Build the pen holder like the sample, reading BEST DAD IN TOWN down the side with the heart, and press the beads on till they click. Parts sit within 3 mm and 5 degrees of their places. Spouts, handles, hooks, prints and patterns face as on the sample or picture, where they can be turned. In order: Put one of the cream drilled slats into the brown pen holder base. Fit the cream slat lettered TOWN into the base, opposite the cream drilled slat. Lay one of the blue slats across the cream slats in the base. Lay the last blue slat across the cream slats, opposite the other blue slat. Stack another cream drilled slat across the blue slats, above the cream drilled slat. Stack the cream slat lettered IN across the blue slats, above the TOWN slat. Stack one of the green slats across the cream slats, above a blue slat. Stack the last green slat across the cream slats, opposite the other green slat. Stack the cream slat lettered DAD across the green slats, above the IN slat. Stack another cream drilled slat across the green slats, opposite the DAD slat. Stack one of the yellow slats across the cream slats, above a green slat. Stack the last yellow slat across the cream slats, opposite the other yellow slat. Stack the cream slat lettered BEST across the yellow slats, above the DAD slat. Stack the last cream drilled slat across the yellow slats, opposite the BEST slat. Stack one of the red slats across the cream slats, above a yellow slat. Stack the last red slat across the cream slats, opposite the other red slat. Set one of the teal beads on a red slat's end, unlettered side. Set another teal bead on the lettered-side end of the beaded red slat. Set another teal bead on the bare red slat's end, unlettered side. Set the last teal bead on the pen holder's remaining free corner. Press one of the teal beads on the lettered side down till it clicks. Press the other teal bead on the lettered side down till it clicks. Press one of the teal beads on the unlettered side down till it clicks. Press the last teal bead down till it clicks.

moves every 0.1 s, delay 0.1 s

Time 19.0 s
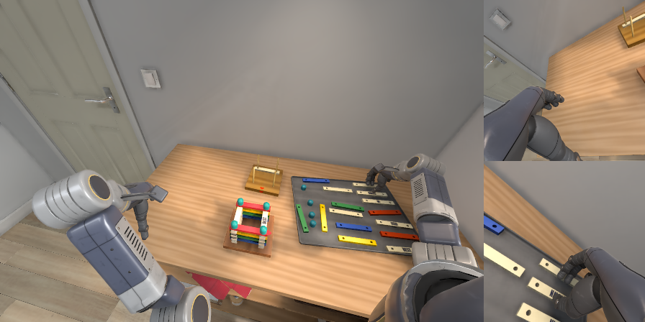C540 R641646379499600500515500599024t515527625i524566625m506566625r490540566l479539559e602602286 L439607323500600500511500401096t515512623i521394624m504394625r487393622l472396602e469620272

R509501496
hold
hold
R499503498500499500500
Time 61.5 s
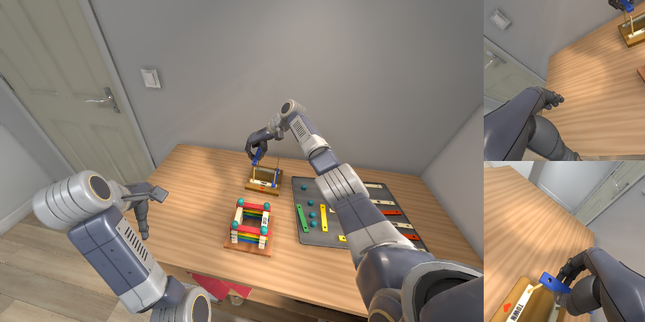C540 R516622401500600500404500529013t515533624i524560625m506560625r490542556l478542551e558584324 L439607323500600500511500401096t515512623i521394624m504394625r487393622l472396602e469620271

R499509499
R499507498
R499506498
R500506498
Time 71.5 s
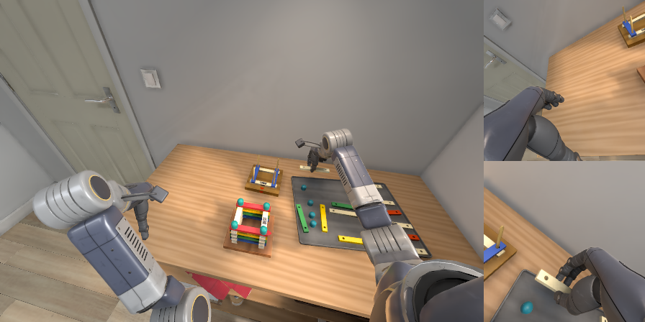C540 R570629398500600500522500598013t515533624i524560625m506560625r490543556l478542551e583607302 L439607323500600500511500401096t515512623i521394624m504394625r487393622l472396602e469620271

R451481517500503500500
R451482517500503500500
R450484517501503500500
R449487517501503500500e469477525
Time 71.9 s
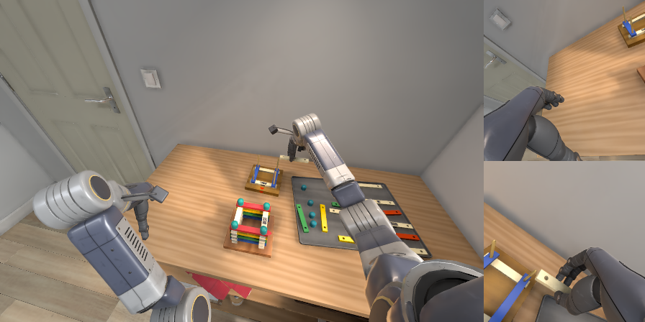C540 R548622406500600500526500597013t515533624i524560625m506560625r490543556l478542551e571599314 L439607323500600500511500401096t515512623i521394624m504394625r487393622l472396602e469620271

R449491517500503500500
R457495515
R469498510501502500500
R483499505
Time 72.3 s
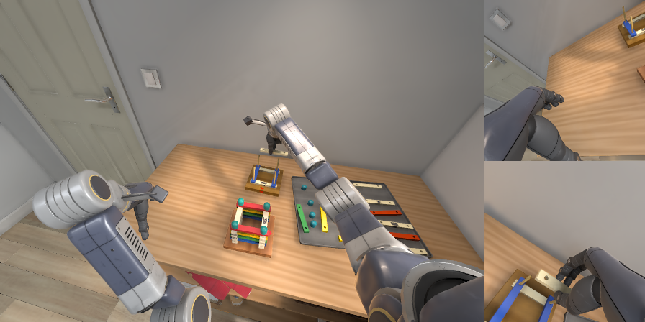C540 R530620413500600500530500595013t515533624i524560625m506560625r490543556l478542551e559591321 L439607323500600500511500401096t515512623i521394624m504394625r487393622l472396602e470620271

R493499501
hold
hold
hold
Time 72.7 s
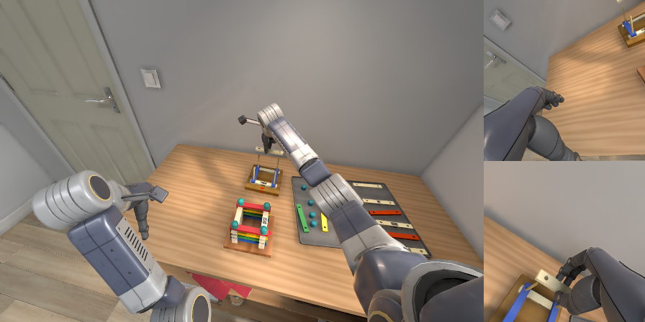C540 R528620414500600500530500595013t515533624i524560625m506560625r490543556l478542551e557590322 L439607323500600500511500401096t515512623i521394624m504394625r487393622l472396602e469620271

hold
R500505498
R500511498500501500500
R500512499
R499509499
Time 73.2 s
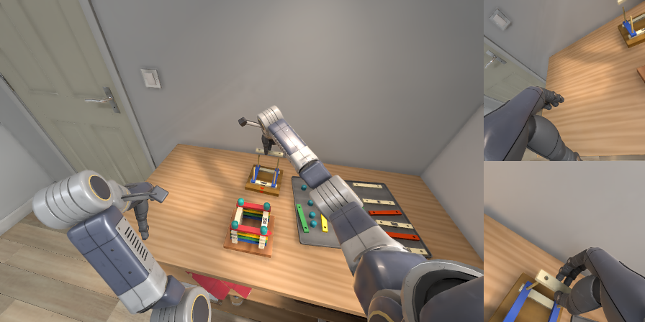C540 R529623414500600500531500595013t515533624i524560625m506560625r490543556l478542551e557592321 L439607323500600500511500401096t515512623i521394624m504394625r487393622l472396602e469620271

R499507499
R499506498
R500505498
R500504499
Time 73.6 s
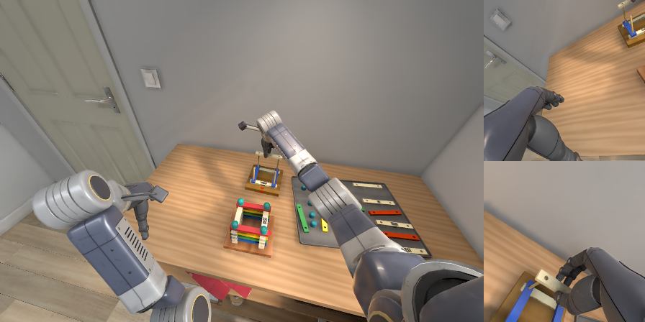C540 R528627414500600500531500595013t515533624i524560625m506560625r490543556l478542551e557594320 L439607323500600500511500401096t515512623i521394624m504394625r487393622l472396602e469620271

R500502499
hold
hold
R500504499
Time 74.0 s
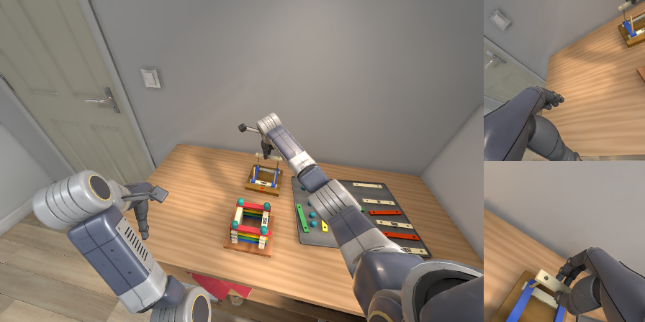C540 R528628414500600500531500595013t515533624i524560625m506560625r490543556l478542551e557594320 L439607323500600500511500401096t515512623i521394624m504394625r487393622l472396602e469620271

R500511499
R499521498
R499527498
R500527499
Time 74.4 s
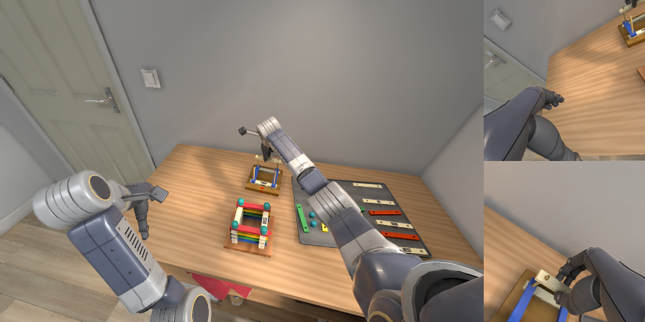C540 R528635414500600500531500595013t515533624i524560625m506560625r490543556l478542551e556597319 L439607323500600500511500401096t515512623i521394624m504394625r487393622l472396602e469620271

R500523499
R500515499
R500508498t502516495i498492497m500492496
R500503498t500505499i499497499m500497499
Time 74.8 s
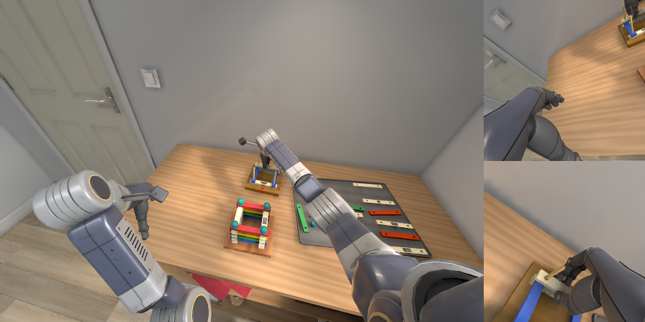C540 R528643414500600500531500595013t515533624i524560625m506560625r490543556l478542551e555600317 L439607323500600500511500401096t515512623i521394624m504394625r487393622l472396602e469620271

Rt500499500i500501500m500501500
Rt500498500i500502500m500502500
Rt500497500i500503500m500503500
Rt500497500i500504500m500504500
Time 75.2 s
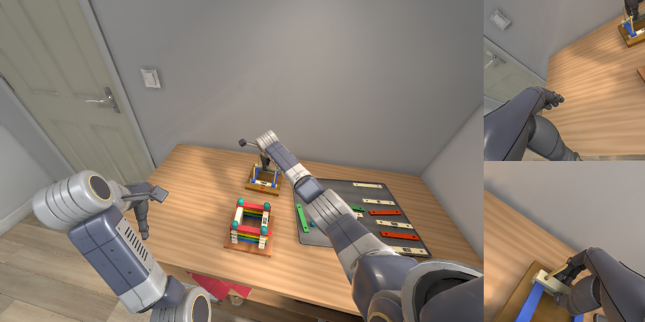C540 R529644414500600500531500595018t514530625i524562625m506562625r490543556l478542551e555600317 L439607323500600500511500401096t515512623i521394624m504394625r487393622l472396602e469620271

Rt500497500r500500503l500498504
Rr500499503l500499503
Ri500501500r500498507l501498505
Rr500499504l501500503
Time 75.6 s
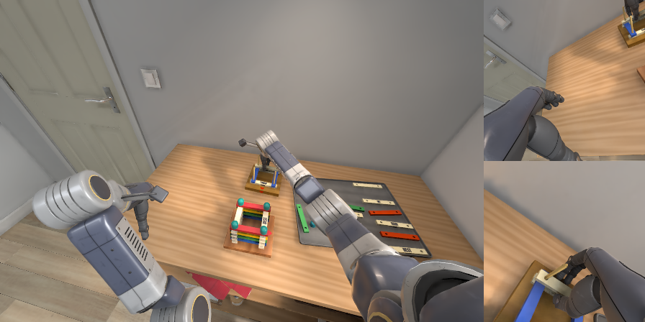C540 R529644414500600500531500595024t514527625i524566625m506566625r490542559l478540554e555600317 L439607323500600500511500401096t515512623i521394624m504394625r487393622l472396602e469620271

Rt501500500r500500504l500500503
Rr500500502l500500502
Rr500500502
Rr500500502l501500501
Rl501500501
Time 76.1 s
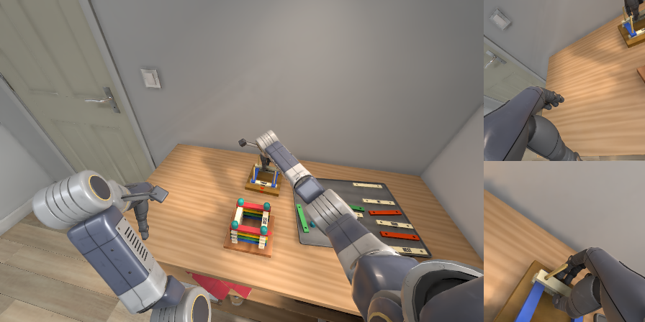C540 R529644414500600500531500595024t515527625i524566625m506566625r490541565l479540558e555600317 L439607323500600500511500401096t515512623i521394624m504394625r487393622l472396602e469620271

R499498499
R499491499r500499501l500499501
R500482499e503491505
R501467498
R504457497
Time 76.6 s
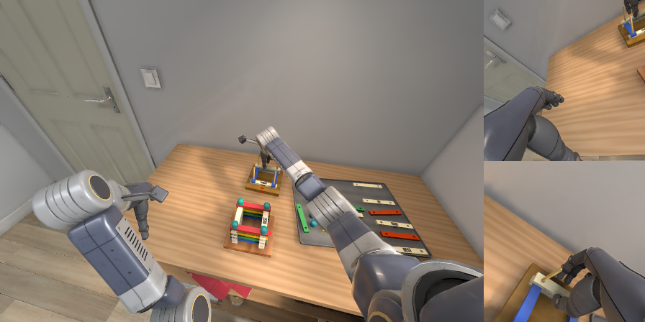C540 R529636414500600500531500595024t515527625i524566625m506566625r490540566l478539559e557597319 L439607323500600500511500401096t515512623i521394624m504394625r487393622l472396602e469620272

R515459492500499500500
R530470487500498500500
R541488483499498500500
R546503481499498500500
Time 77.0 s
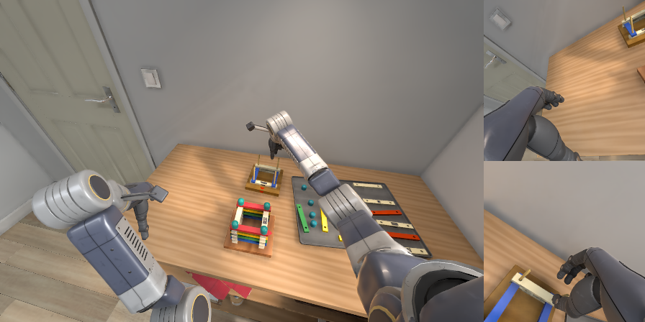C540 R540624409500600500529500596024t515527625i524566625m506566625r490540566l478539559e566597317 L439607323500600500511500401096t515512623i521394624m504394625r487393622l472396602e469620272

R547509480500498500500e531518478
R547510480500498500500e530516477
R547510480500498500500
R547509480500498500500
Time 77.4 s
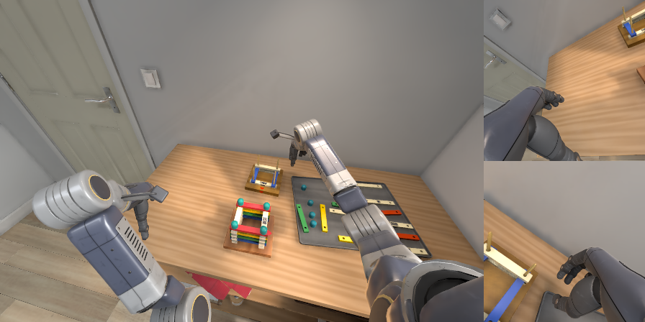C540 R561629401500600500526500597024t515527625i524566625m506566625r490540566l478539559e579606306 L439607323500600500511500401096t515512623i521394624m504394625r487393622l472396602e469620272

R546509481500498500500
R546509481500498500500
R547509480500498500500
R547509480500498500500e517506478
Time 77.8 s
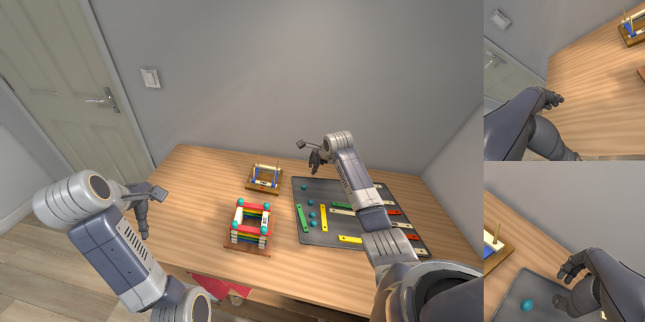C540 R582633393500600500523500597024t515527625i524566625m506566625r490540566l478539559e586611295 L439607323500600500511500401096t515512623i521394624m504394625r487393622l472396602e469620272

R547509480499498500500
R547509480500498500500
R546509480500498500500
R547509480500498499500
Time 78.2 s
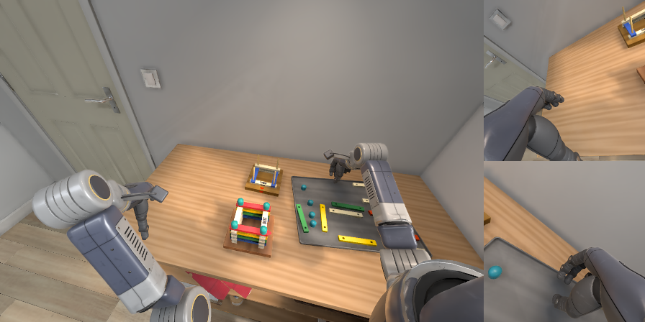C540 R602637384499600500520500598024t515527625i524566625m506566625r490540566l478539559e592614286 L439607323500600500511500401096t515512623i521394624m504394625r487393622l472396602e469620272

R547509481500498499500
R547509481500498500500
R547508481500498500500e513494489
R547509480500498500500
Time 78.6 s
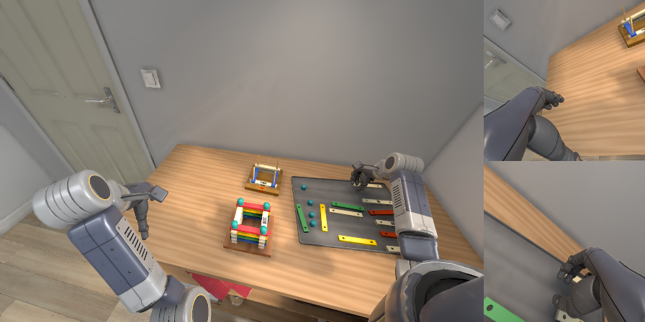C540 R623642376500600500517500599024t515527625i524566625m506566625r490540566l478539559e597613280 L439607323500600500511500401096t515512623i521394624m504394625r487393622l472396602e469620272

R546509480500498500500
R542507482500498500500
R532505486
R520503491500499499500
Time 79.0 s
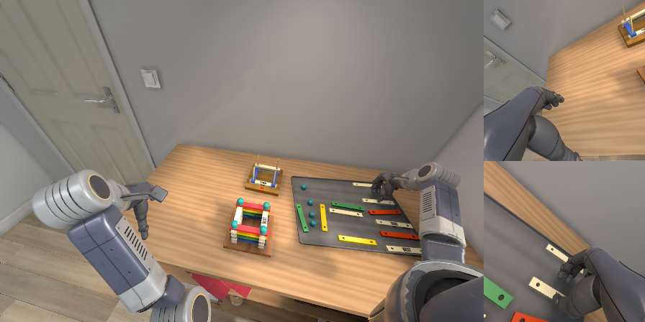C540 R641645368499600500514500599024t515527625i524566625m506566625r490540566l478539559e601609278 L439607323500600500511500401096t515512623i521394624m504394625r487393622l472396602e469620272

R509501495
hold
hold
hold
hold
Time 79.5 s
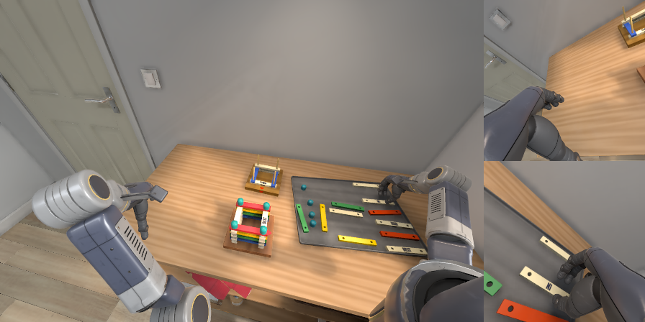C540 R643646367500600500513500599024t515527625i524566625m506566625r490540566l478539559e601609278 L439607323500600500511500401096t515512623i521394624m504394625r487393622l472396602e469620272

hold
R498499500
hold
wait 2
R500504499
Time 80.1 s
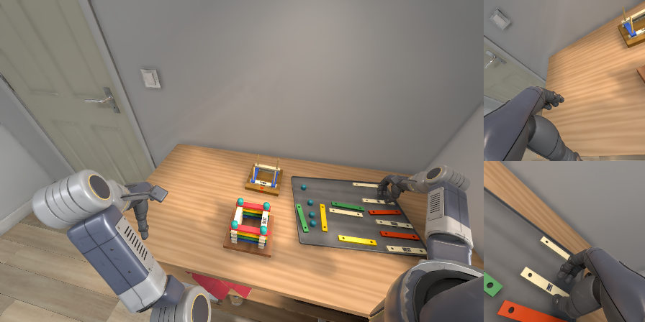C540 R643646368500600499513501599024t515527625i524566625m506566625r490540566l478539559e601609278 L439607323500600500511500401096t515512623i521394624m504394625r487393622l472396602e469620272

R500509499
R500511499
R500511499
R499510499
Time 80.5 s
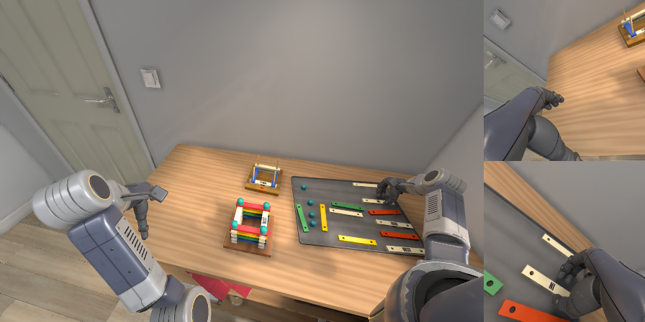C540 R643650368500600499513501599024t515527625i524566625m506566625r490540566l478539559e600610278 L439607323500600500511500401096t515512623i521394624m504394625r487393622l472396602e469620272

R499508499
hold
hold
Rt500506500i499496500m501496500
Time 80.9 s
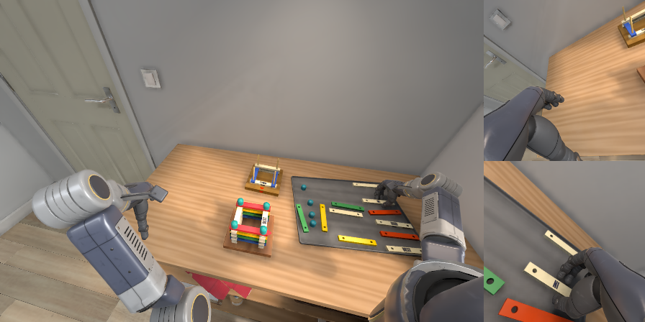C540 R643653368500600500514500599024t515527625i524566625m506566625r490540566l478539559e600610278 L439607323500600500511500401096t515512623i521394624m504394625r487393622l472396602e469620272

Ri499495500m501495500
Rt500507499i500495500m500495500
Rt500506499i500495500m500495500
Rt500509498i500497499m500497499r500500499
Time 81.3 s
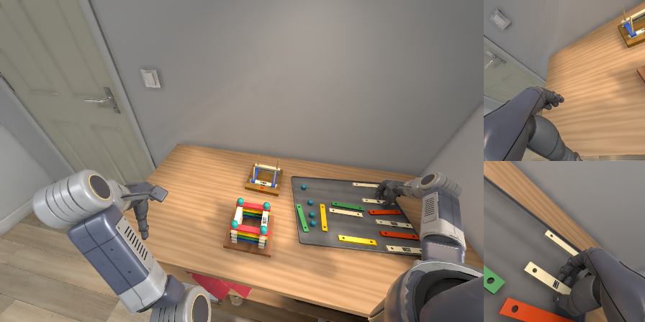C540 R643653368500600499514501599016t515531625i524561626m506561626r490540566l478539559e600610278 L439607323500600500511500401096t515512623i521394624m504394625r487393622l472396602e469620272

Rt501516495i499495498m500494497r500500497l501501498
Rt502523492i498492497m499492496
Rt502521493m499492496r500500497l501501497
Ri499490497m499490496r500500497
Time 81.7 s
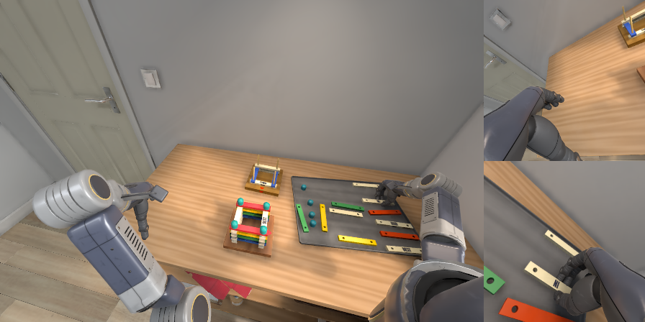C540 R643653368500600499513501599013t515533624i523561625m506561625r490540563l479540557e600610278 L439607323500600500511500401096t515512623i521394624m504394625r487393622l472396602e469620272

Rt502520493r500500497l500500498
Rr500500497l500500498
R499499499
R499492498r500501497l500501498
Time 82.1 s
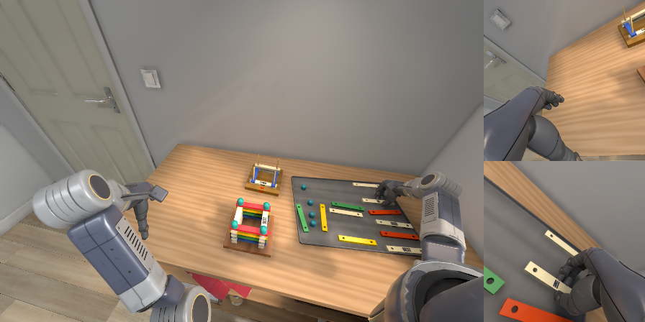C540 R643653368500600499514501599013t515533624i524561625m506561625r490540560l479540554e600610278 L439607323500600500511500401096t515512623i521394624m504394625r487393622l472396602e469620272

R498482499501501500500
R493474501501506500500l500501498
R485474502500512500500e500502496
R479483503500516500500r500501499l500501498
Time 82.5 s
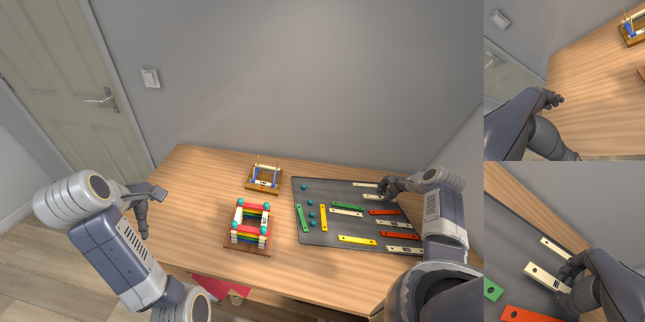C540 R640644368500600500523500597013t515533624i524560625m506561625r490541557l478541552e600611277 L439607323500600500511500401096t515512623i521394624m504394625r487393622l472396602e469620272

R477493504500519500500
R476499505500519500500
R476499505500519500500i498490496r499501499
R476499504500520500500
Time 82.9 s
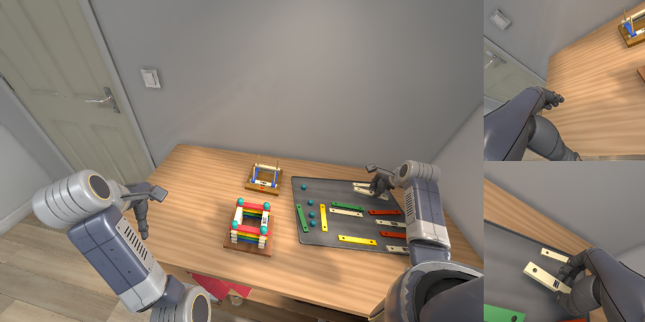C540 R630643371500600500549500587013t515533624i524560625m506561625r490542556l478542551e595615277 L439607323500600500511500401096t515512623i521394624m504394625r487393622l472396602e469620272

R476499504500520500500
R476498504500519500500
R477499504500519500500
R477499505500520500500
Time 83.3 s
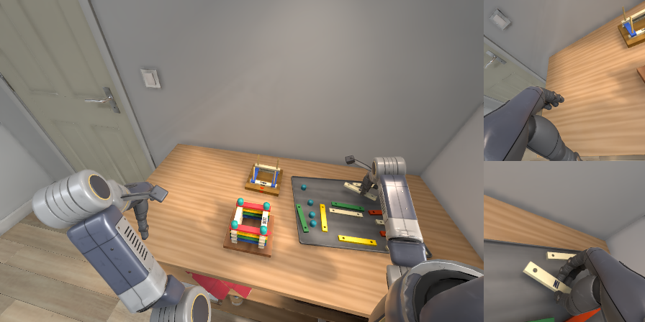C540 R621643373500600500572500569013t515533624i524560625m506561625r490542556l478542551e590618281 L439607323500600500511500401096t515512623i521394624m504394625r487393622l472396602e469620272

R476499505500520500500e492497516
R476498504500519500500
R477498504500519500500
R477499504500520500500
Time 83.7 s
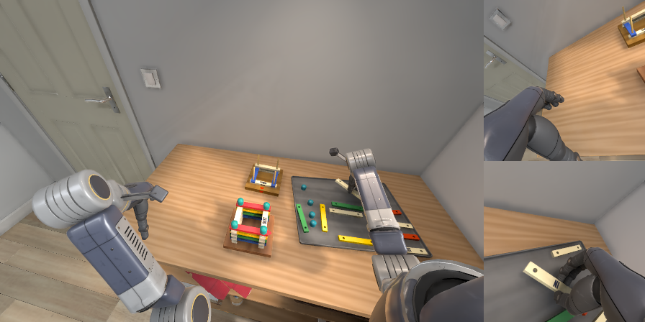C540 R611642376500600500589500545013t515533624i524560625m506561625r490542556l478542551e586617288 L439607323500600500511500401096t515512623i521394624m504394625r487393622l472396602e469620272

R477499504500520500500
R476499504500519500500
R476498505500519500500
R477499504500519500500
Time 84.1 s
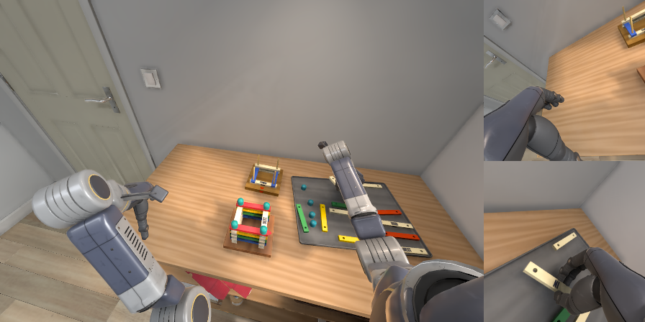C540 R600643378500600500599500517013t515533624i524560625m506561625r490542556l478542551e580614298 L439607323500600500511500401096t515512623i521394624m504394625r487393622l472396602e469620272

R477499504500519500500
R476499504500519500500
R476499504500519500500
R477501504500520500500
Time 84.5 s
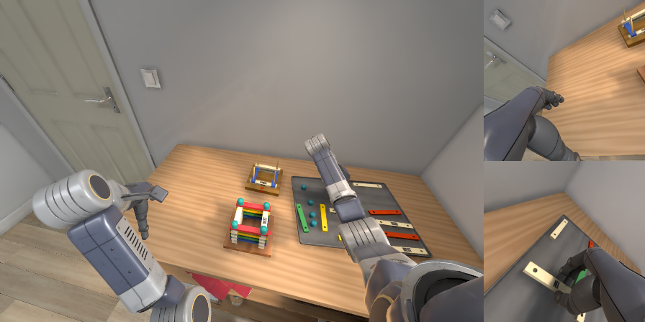C540 R591643380500600500599500488013t515533624i524560625m506561625r490542556l478542551e571609307 L439607323500600500511500401096t515512623i521394624m504394625r487393622l472396602e469620272

R478505504500519500500
R484515502500513500500
R491524501501507500500
R496521499
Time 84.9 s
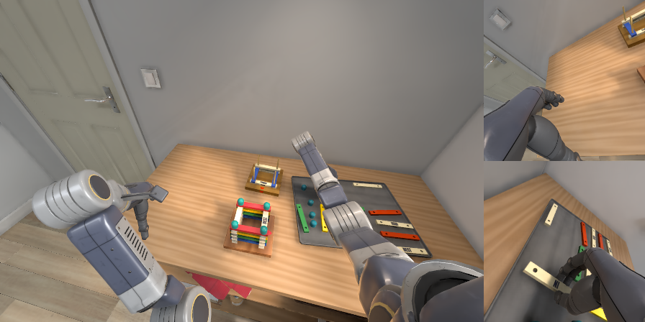C540 R584649382501600500595499468013t515533624i524560625m506560625r490542556l478542551e564605313 L439607323500600500511500401096t515512623i521394624m504394625r487393622l472396602e469620272

R498513499500501500500t502515495i498493497m500492496
R500505499t501505499i499497499m500497499
Rt500499500i500501500m500501500
Rt500498500i501502500m500502500
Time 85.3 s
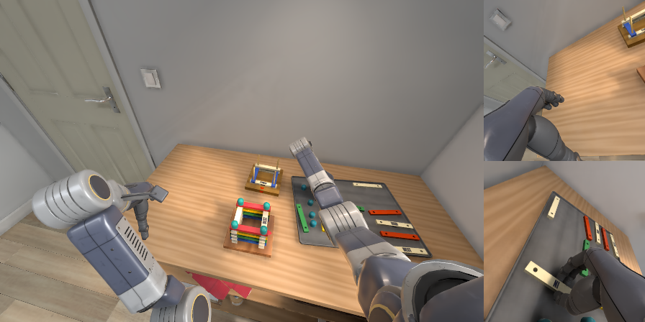C540 R584653382500600500594499467015t515531625i524561625m507561625r490542556l478542551e563605313 L439607323500600500511500401096t515512623i521394624m504394625r487393622l472396602e469620272

Rt500497500i501503500m500503500
Rt500496500i500504500m500504500
Rt500496500i500503500
Rt500496500i500501500
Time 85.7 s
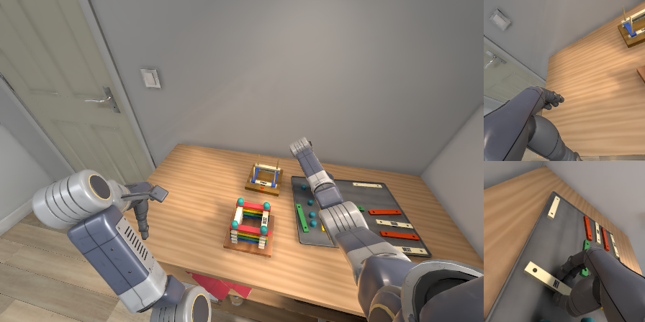C540 R584653382500600500594500467022t515528624i524566625m507566626r490542556l478542551e563605313 L439607323500600500511500401096t515512623i521394624m504394625r487393622l472396602e469620272

hold
hold
hold
R499493499
R499486499
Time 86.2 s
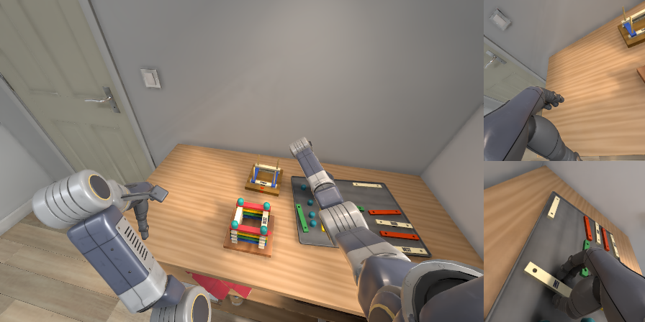C540 R583653382500600500594500467025t515526624i524565625m507566626r490542556l478542551e563605313 L439607323500600500511500401096t515512623i521394624m504394625r487393622l472396602e469620272

R500482499r500500503l500499503e505494502
R500484498500498500500t500501500r500499504
R500490498500491500500i500501500r501497504l501498506
R499497498500483500500r500499505l500499503
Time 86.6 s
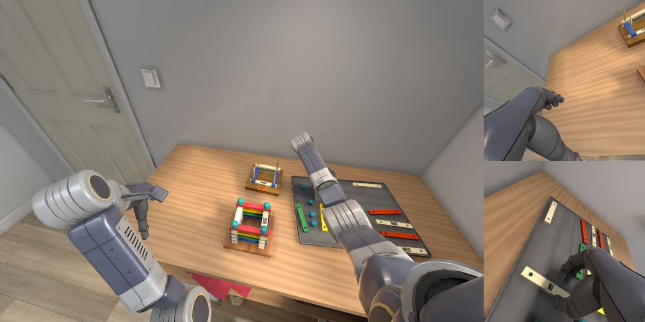C540 R584646382500600500595500470025t515526624i524565625m507566626r490542559l478541554e566605312 L439607323500600500511500401096t515512623i521394624m504394625r487393622l472396602e469620272

R500499499500473501500r500499505l500500503
R499499499500464501500r500500504l500500502
R499499498500458500500
R499500498500454500500r500500502e523520466
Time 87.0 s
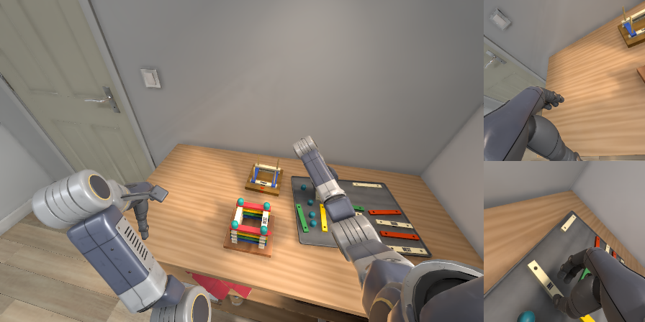C540 R583646382500600500599500514025t515527624i524566625m507566626r490540565l478540558e573615301 L439607323500600500511500401096t515512623i521394624m504394625r487393622l472396602e469620272

R499499499500451500500r500500501l501500501
R499499499501450500500
R500499499501450500500e519509471
R500499499500450500500l500499501
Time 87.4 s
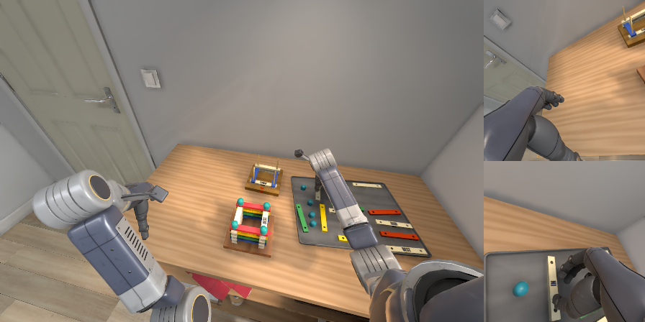C540 R583646382500600500564500577025t515527624i524566625m507566626r490540566l479540559e582621287 L439607323500600500511500401096t515512623i521394624m504394625r487393622l472396602e469620272

R500499499500450500500
R500500499500449501500
R500499499500449501500
R500498499500450501500
